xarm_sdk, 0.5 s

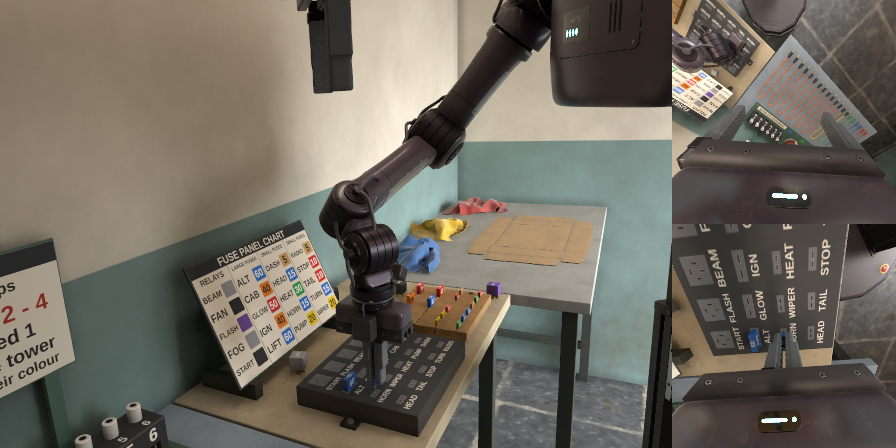R 421 -88 68, 0 0 -100, -80 60 0, 4. L 499 117 515, 0 0 -100, 0 100 0, 110. Base. Camera 578 645 498, -14 -96 -24, -99 16 -5
right.set_servo_cartesian([421.4, -87.8, 67.8, 179.9, -0.1, -127.2])
right.set_gripper_position(31)
left.set_servo_cartesian([498.9, 116.9, 515.3, 180.0, -0.1, 180.0])
left.set_gripper_position(850)
base.move(0.0, 0.0, 0.0)

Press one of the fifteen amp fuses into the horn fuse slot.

right.set_servo_cartesian([424.9, -83.7, 63.2, 179.9, 0.1, -127.3])
right.set_gripper_position(0)
left.set_servo_cartesian([498.9, 116.4, 515.4, 180.0, -0.1, 180.0])
